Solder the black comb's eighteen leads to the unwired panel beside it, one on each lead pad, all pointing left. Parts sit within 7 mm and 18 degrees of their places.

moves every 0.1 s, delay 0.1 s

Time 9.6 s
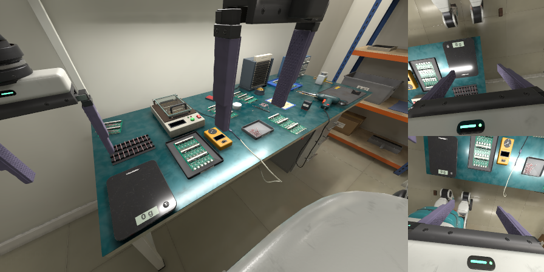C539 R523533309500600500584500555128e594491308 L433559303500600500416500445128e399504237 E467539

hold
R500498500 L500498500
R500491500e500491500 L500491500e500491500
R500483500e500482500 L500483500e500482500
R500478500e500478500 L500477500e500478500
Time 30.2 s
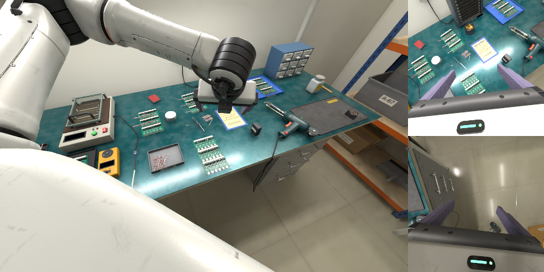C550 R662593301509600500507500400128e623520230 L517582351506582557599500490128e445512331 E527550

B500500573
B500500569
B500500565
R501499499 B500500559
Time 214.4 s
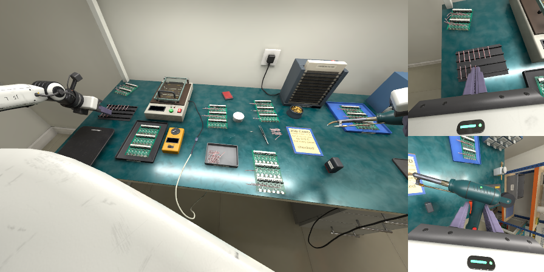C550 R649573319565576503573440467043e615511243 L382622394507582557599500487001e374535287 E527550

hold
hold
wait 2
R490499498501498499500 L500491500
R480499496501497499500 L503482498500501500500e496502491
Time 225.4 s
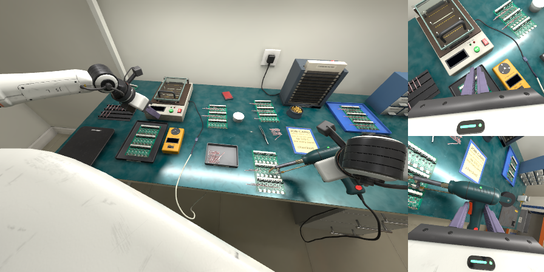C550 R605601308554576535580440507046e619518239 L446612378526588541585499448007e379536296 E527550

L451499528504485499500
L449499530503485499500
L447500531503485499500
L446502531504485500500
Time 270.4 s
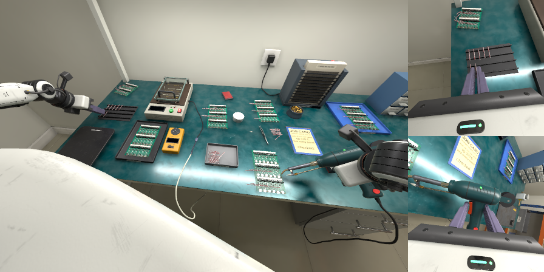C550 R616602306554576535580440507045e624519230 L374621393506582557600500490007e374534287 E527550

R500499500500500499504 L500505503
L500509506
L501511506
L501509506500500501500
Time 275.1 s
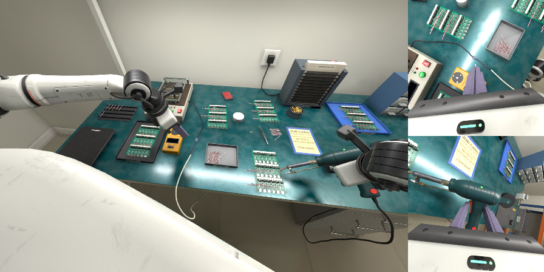C550 R616602306555576535579439507043e624519231 L485613348532593517547500412001e392541312 E527550

L553500477499515502500
L554500476499514503500
L556500476499514503500
L557500476499514503500e561501521
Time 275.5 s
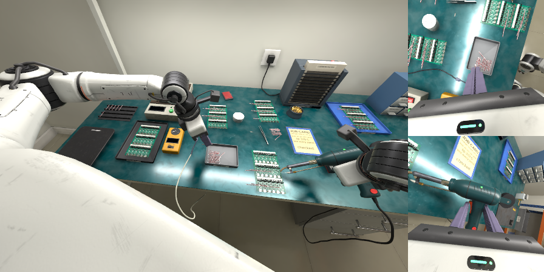C550 R616602306555576535579439507043e624519231 L508613337531595509526500403001e413545325 E527550

L557500475500514503500e564501515
L557500475500514502500e563501509
L558501476500514502500e564502503
L557504477500512502500
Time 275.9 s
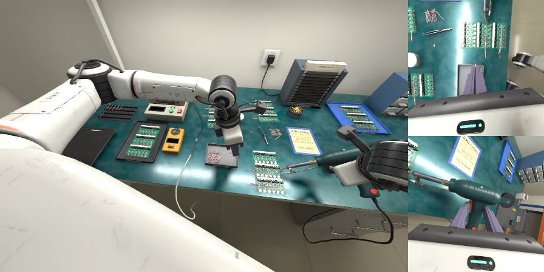C550 R616602306555576535579439507043e624519231 L534613327527596501504500400001e441546332 E527550

L555508478500510501500
L547515484501506500500
L537520490
L524520495
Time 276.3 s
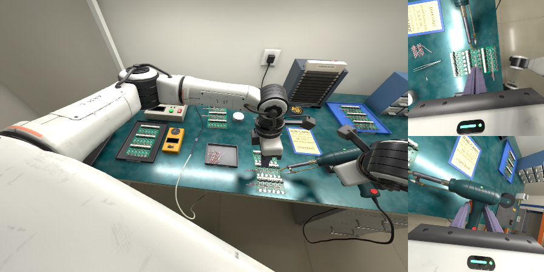C550 R616602306555576535579439507043e624519231 L557617318523597497489500401001e467548329 E527550

L514515498
L506508500
L502503500
hold
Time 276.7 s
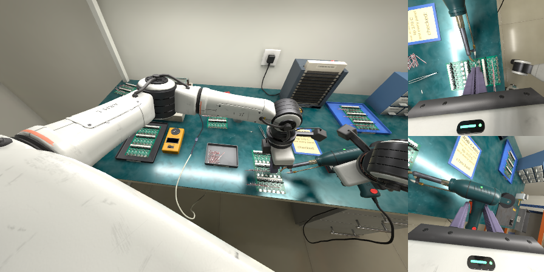C550 R616602306555576535579439507043e624519231 L565623316524597498489500401001e474552326 E527550

hold
hold
R499501501 L501503501
R498504502 L503506502
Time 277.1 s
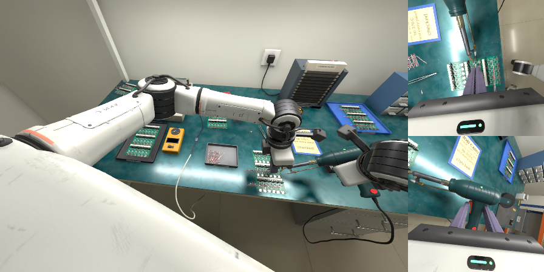C550 R616602306555576535579439507043e624519231 L565624316525597498489501401001e474552326 E527550

R498505502 L503507501
R498505502 L502506501
R499504501 L501504500
R500504500
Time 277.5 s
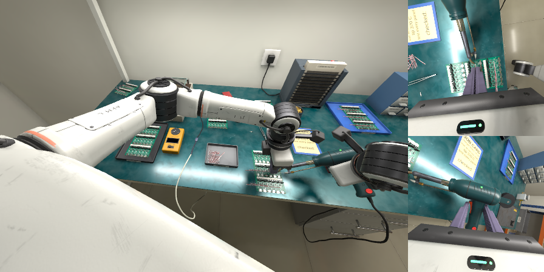C550 R615604307555576535579439507043e623520233 L566626317525597498489501401001e475553325 E527550

R500502500
hold
hold
hold
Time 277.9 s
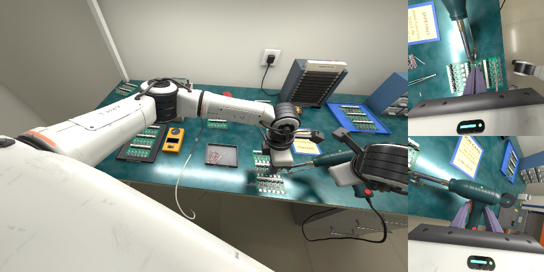C550 R615605307554576535580440507043e623521233 L566626317525597498489501401001e475553325 E527550

hold
hold
hold
hold
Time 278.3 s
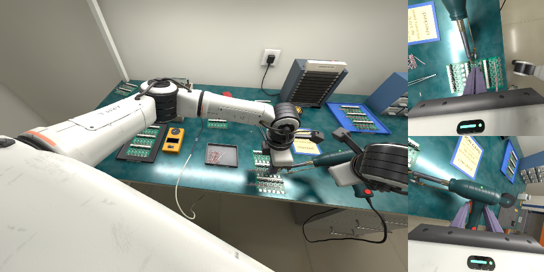C550 R615605307554576535580440507043e623521233 L566626317525597498489501401001e475553325 E527550

hold
hold
hold
hold
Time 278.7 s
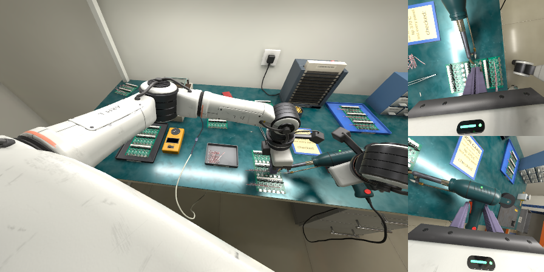C550 R615605307555576535579440507043e623521233 L566626317525597498489501401001e475553325 E527550

hold
R500499500
R503495500500500500500
R507491499
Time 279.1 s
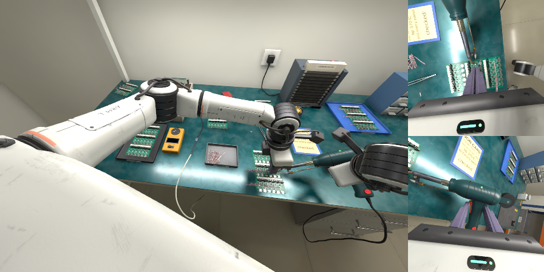C550 R615605307555576535579440507043e623521233 L566626317525597498489501401001e475553325 E527550

R512491498
R514494498
R510497499501500500500
hold
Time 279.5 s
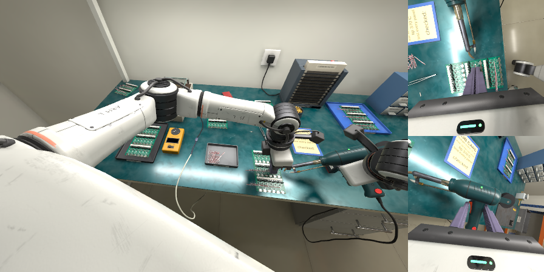C550 R620602306554576535580440507043e625519228 L566626317525597498489501401001e475553325 E527550

R500499500
hold
hold
hold
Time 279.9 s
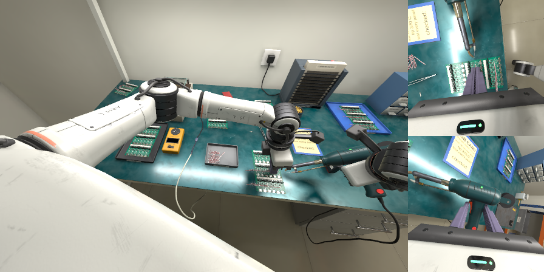C550 R621602306554576536580440507043e625519227 L566626317525597498489501401001e475553325 E527550

hold
hold
hold
hold
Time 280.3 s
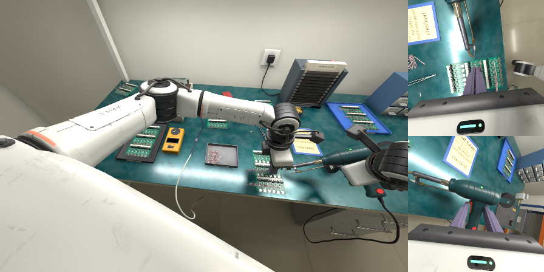C550 R621602306554576536580440507043e625519227 L566626317525597498489501401001e475553325 E527550

hold
R500499500500500500508 L500501500500500501510
L500501500500500501507
hold
R500500500500500499508
hold
